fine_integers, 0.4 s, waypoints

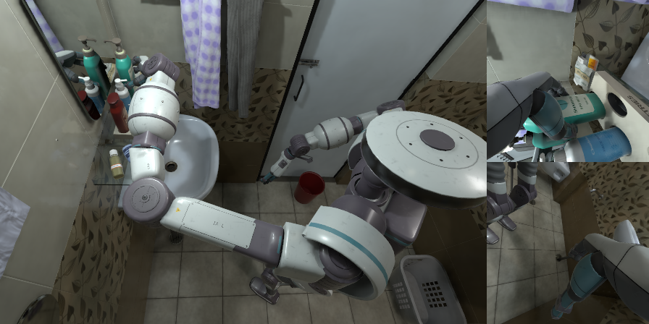R 376 -265 766, 33 -15 -93, 2 99 -15, 119, tips 21 -14 152, 30 130 154, 6 130 155. L 957 81 1274, 62 52 -59, -64 77 0, 70, tips 22 -22 153, 30 -112 155, 6 -111 154. Base. Camera 161 502 2008, 26 -48 -84, -78 -61 11
37591,-26503,76641,-82,27929,-2178,11900,2131,-1358,15191,2994,12958,15360,574,13026,15451,95683,8119,127449,-7521,20933,3897,6955,2152,-2176,15305,3035,-11225,15530,623,-11115,15416,0,0,0

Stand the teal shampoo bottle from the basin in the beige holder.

37556,-26502,76665,-81,27922,-2179,11900,2125,-1353,15192,2996,12954,15362,572,13023,15453,95573,8060,126640,-7528,20920,3879,5407,2033,-3774,15036,2946,-10492,15592,668,-10265,15345,0,-3,0
